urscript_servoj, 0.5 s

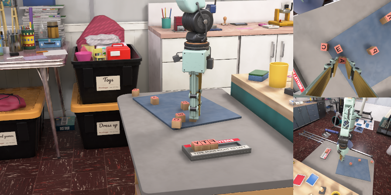R joints -16 65 91 1 24 42, 835 235 758, 0 0 -100, 44 90 0, 31. Torso joints 251. Base. Camera 466 -1060 1225, 14 95 -29, 99 -15 -2
servoj([-0.2826, 1.1413, 1.5885, 0.0114, 0.4116, 0.7275])
rq_move(210)
set_torso([0.251])
set_base([0.000, 0.000, 0.0000])

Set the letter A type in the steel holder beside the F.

servoj([-0.2720, 1.1109, 1.6084, 0.0114, 0.4210, 0.6991])
rq_move(217)
set_base([0.000, 0.000, -0.0001])
